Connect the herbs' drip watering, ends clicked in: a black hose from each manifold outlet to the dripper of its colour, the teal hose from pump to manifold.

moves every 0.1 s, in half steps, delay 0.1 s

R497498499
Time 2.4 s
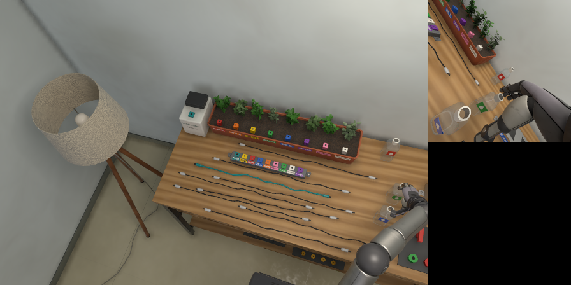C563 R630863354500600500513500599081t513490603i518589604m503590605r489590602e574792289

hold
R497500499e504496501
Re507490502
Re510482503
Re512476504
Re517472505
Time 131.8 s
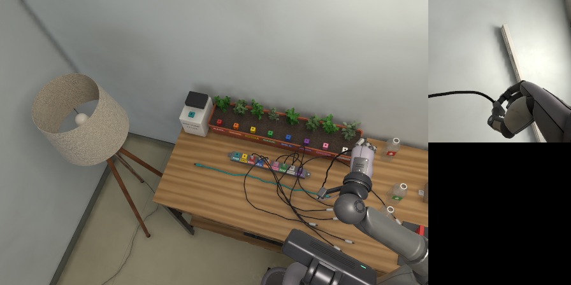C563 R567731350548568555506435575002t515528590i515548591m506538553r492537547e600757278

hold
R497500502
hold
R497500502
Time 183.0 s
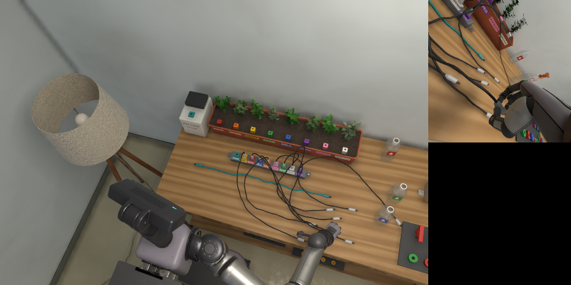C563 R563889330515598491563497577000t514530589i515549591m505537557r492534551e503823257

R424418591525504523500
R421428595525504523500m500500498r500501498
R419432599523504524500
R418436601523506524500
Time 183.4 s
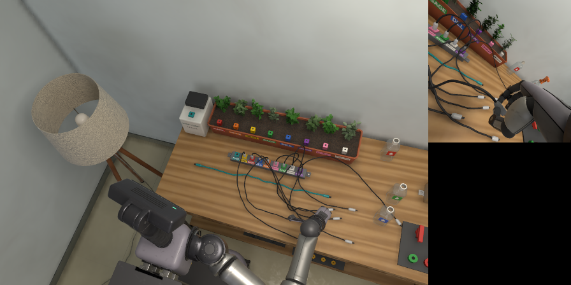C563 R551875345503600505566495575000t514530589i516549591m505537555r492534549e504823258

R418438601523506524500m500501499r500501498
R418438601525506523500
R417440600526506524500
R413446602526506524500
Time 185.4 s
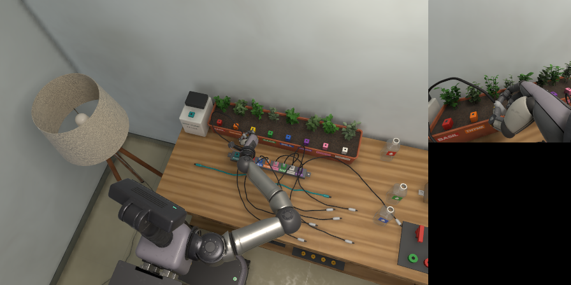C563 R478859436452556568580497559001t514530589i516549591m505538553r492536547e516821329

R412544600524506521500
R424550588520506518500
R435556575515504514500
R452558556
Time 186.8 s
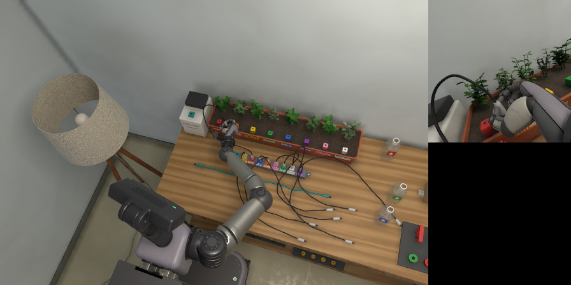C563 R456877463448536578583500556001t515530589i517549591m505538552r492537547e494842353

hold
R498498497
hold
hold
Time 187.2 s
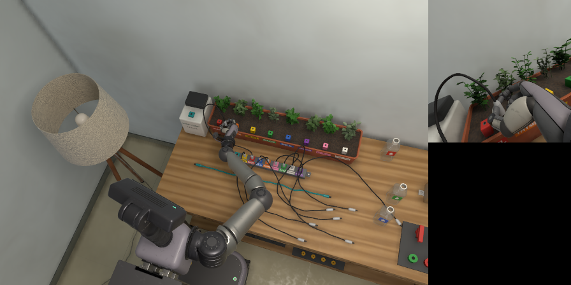C563 R456877462448536578583500556001t517529589i517548591m505538552r492537547e495842353

hold
R485500514506500503500
R472504528514500508500
R459508540519500512500
R458512543520500511500
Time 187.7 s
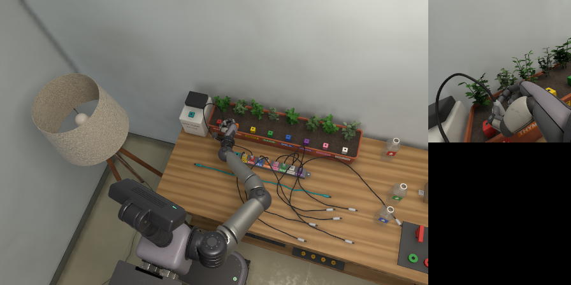C563 R455877464448533579583500556001t517529589i517548591m505538552r492537547e492843354

R461514537518500510500e436544517
R470518527514500508500
R480514517
hold
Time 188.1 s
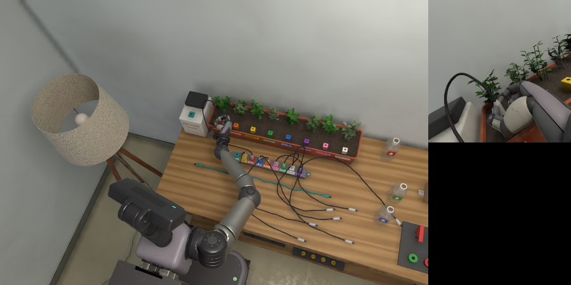C563 R449879471446521581583499556001t517529589i517548591m505538552r492537547e482850358

R495502503503500501500
hold
hold
hold
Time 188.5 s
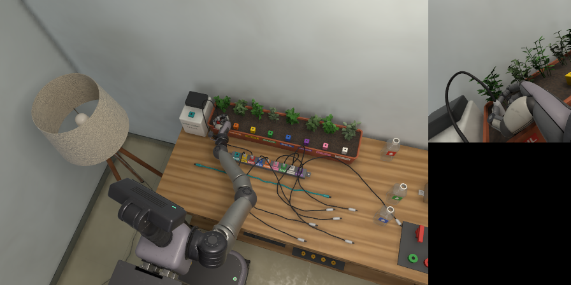C563 R448880472445519582583499556001t517529589i517548591m505538552r492537547e479852358

hold
R499502498501500497500
R501504497502500496500i502486490
R501508497t501513495
R499510498
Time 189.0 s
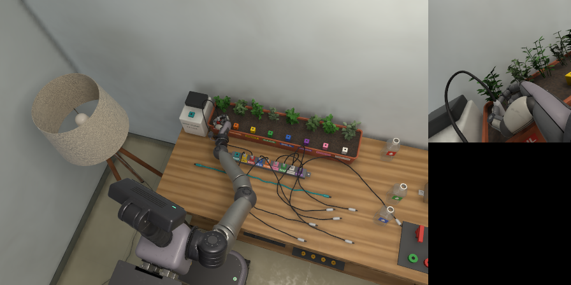C563 R448881472446519582583498556001t517529589i516548591m505538552r492537547e479852358

R497512499
R497510499
R497512499
R496514498
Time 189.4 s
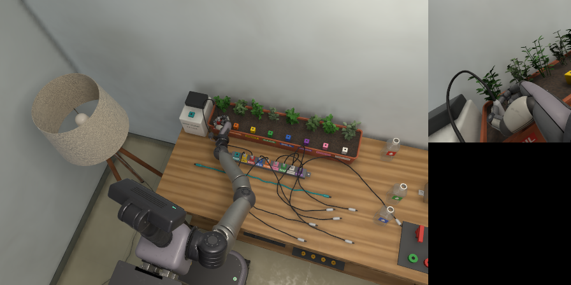C563 R448882472446519582583497556001t518529590i515548591m505538552r492537547e478853358

hold
hold
hold
R494512494493500495500
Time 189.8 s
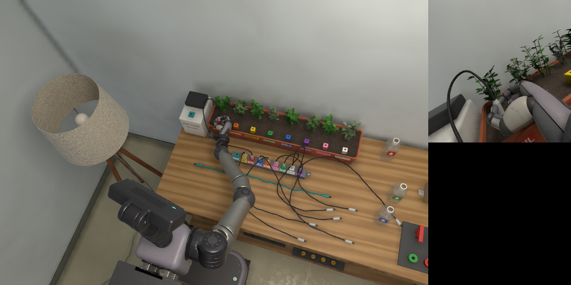C563 R448882472446518582583497555001t519530590i515549591m505538552r492537547e478853358

R492512491486500492500t498512493
R492512486483500491500
R492512486486500492500
R493514488490500494500
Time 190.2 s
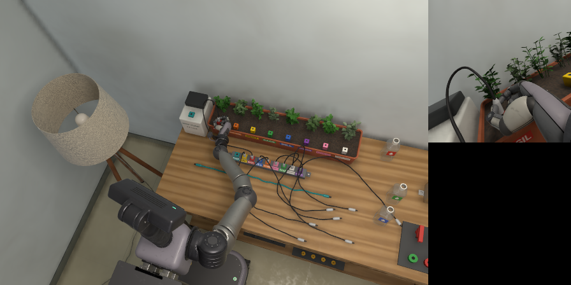C563 R448882471447525581583497556001t519530590i515549591m505538552r492537547e479851359

hold
Rt495512494
hold
hold
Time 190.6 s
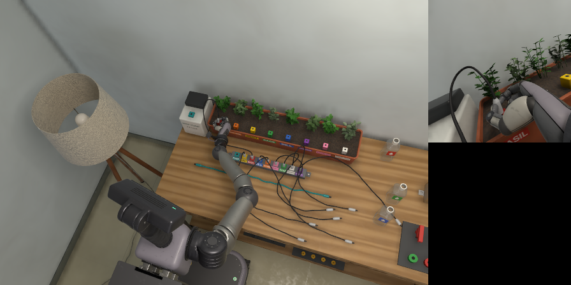C563 R447883470447529580583497556001t520530589i515549590m505538552r492537547e481850359

hold
R497506499504500502500
R497500499509500507500
R499492498512500509500
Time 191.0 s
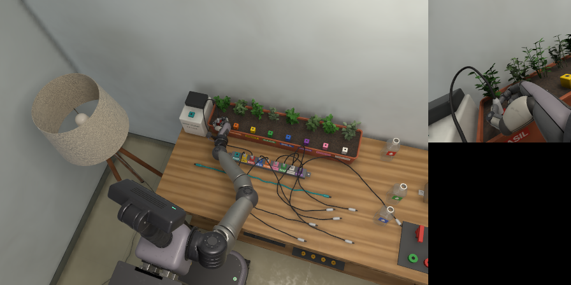C563 R447882470447527580583497556001t520530590i515549590m505538552r492537547e481850359

R499488498512500509500
R499488498510500506500
R499490498506500503500
R497494499504500502500
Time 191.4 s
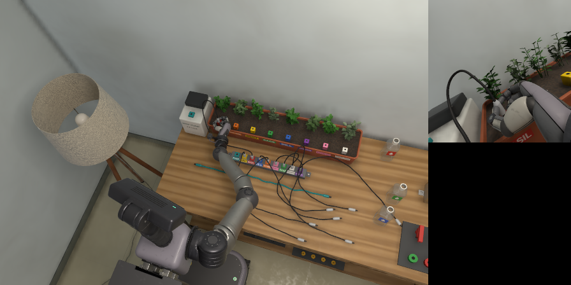C563 R447881470446520582583497555001t516530590i515549591m505538552r492537547e481852357

hold
R497498499
hold
hold
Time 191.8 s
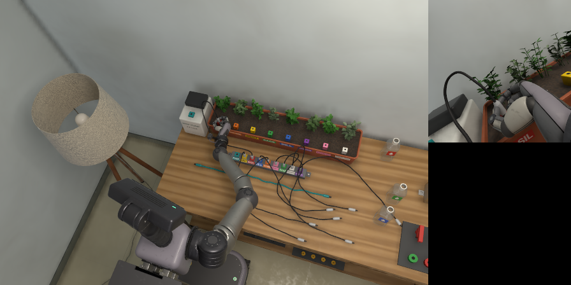C563 R447880470446519582583497555001t515530589i515549591m505538552r492537547e481852357

hold
R499500505506500506500
R500504512510500513500
R500508512
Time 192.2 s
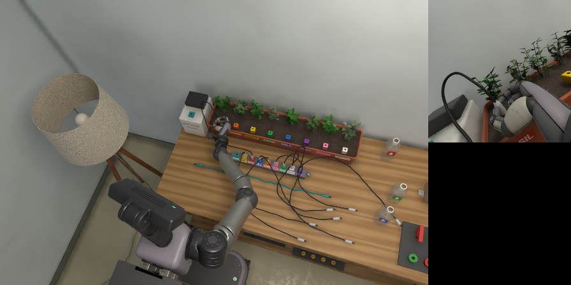C563 R447880471446517582583498555001t514530589i515549591m505538552r492537547e480852357

R500512507504500507500
R498510501
R497512499
R500514500
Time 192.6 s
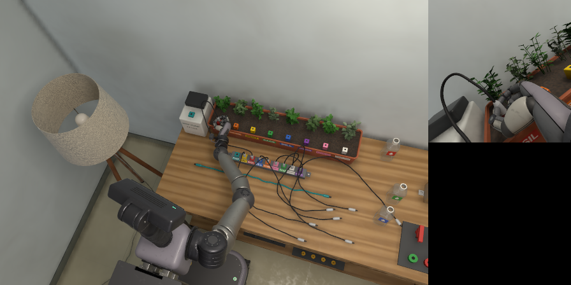C563 R447881472445512583583500555001t514530589i515549591m505538552r492537547e477854358

R500516500
hold
hold
hold
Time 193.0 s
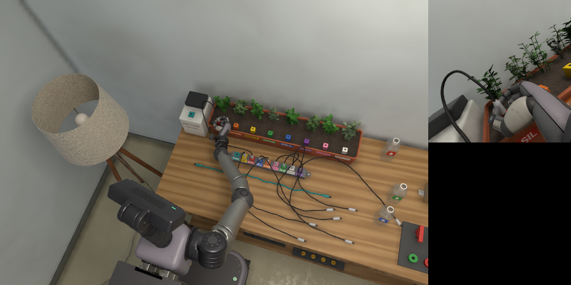C563 R447883472445512583583500555001t515530589i515549591m505538552r492537547e476854358

hold
R501508497489500493500t500514494i504483488
R502512496479500487500t500516492i504482486
R502516496475500485500
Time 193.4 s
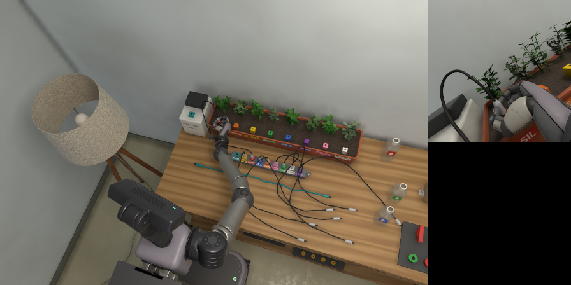C563 R447883472445515582583500555001t515530589i515549591m505538552r492537547e476854358

R504520495478500485500
R501524495484500489500e506498499
R500526496
hold
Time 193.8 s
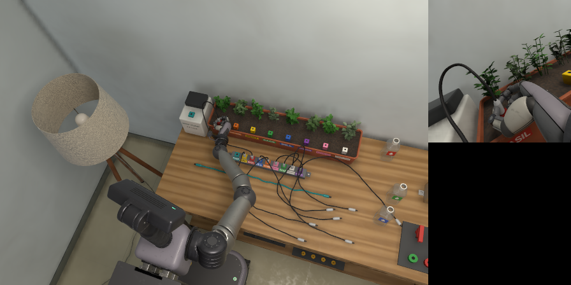C563 R448884472447527580583500555001t515530589i516549591m505538552r492537547e479851359

R500524496t502517490i503482488
hold
hold
hold
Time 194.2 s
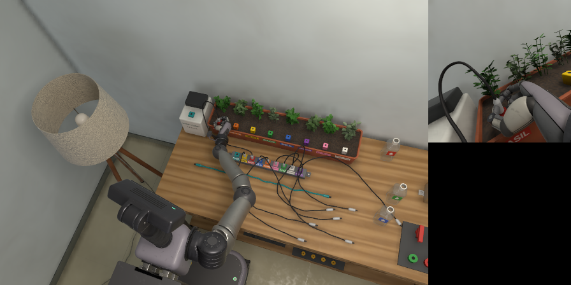C563 R448884472447528580583499555001t517530589i516549591m505538552r492537547e479851359

R500518496t500516491
R498512497t500508496i501491495
R498504497t500499500i500499500
R499498498t500498500i500501500
R497490499t499497500i500502500
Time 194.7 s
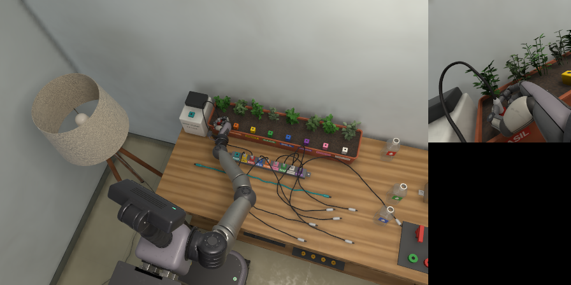C563 R448884472447529580583500555002t518530589i516550592m505538552r492537547e479851359

R498476501496500498500t499497501i500503500
R498466501493500495500
R501468502t500499500
R500480500t499499500i499502500m500499504r500499504
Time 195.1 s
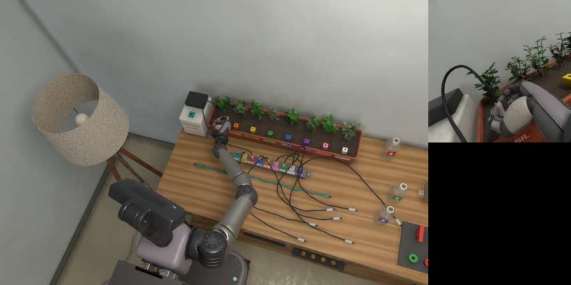C563 R448882472448531579583500555007t517526590i516553592m505538552r492537547e481849359

Rt498499500m500500505r500497505
Rm500500505r500498505
Rt498499501m500500505r500499505
Rm500500505
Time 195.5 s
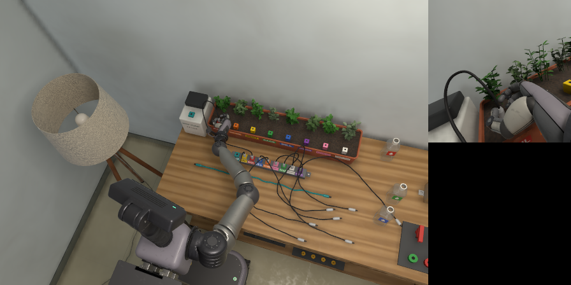C563 R448880472448533579583500555008t516525590i515555592m505537557r492534551e482847360

Rr500500503
Rm500500502
Rt500505500i500495500
R500498500
